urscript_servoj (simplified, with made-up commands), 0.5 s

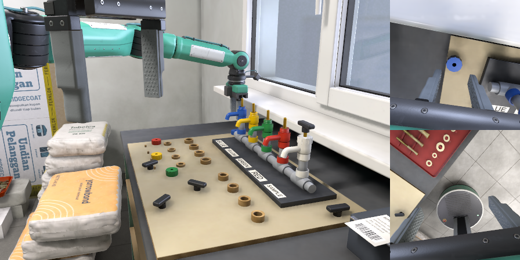R joints 107 23 -89 95 -73 96 -107, 557 -38 344, 0 0 -100, 0 -100 0, 110. L joints 76 85 -93 44 102 -77 -2, 378 909 92, 0 -1 -100, 65 -76 0, 45. Torso joints 635. Base. Camera 760 -305 403, -40 87 -28, 91 41 -2
right: servoj([1.8720, 0.3994, -1.5489, 1.6581, -1.2819, 1.6818, -1.8633])
right: rq_move(0)
left: servoj([1.3257, 1.4851, -1.6259, 0.7603, 1.7788, -1.3524, -0.0423])
left: rq_move(150)
set_torso([0.635])
set_base([0.000, 0.000, 0.0000])

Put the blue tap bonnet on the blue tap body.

left: servoj([1.2663, 1.4492, -1.6901, 0.7095, 1.8743, -1.2668, -0.0773])
set_base([0.000, 0.000, 0.0002])
